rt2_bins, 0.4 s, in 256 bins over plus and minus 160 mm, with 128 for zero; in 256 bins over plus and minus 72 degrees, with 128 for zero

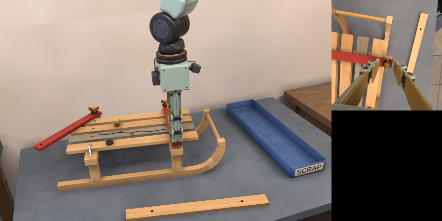R 641 210 195, -1 0 -100, -87 49 0, 48. Base. Camera -97 773 764, 72 -52 -47, -61 -79 -5

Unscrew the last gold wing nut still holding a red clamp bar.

0 128 128 127 128 128 128 185 128 128 128
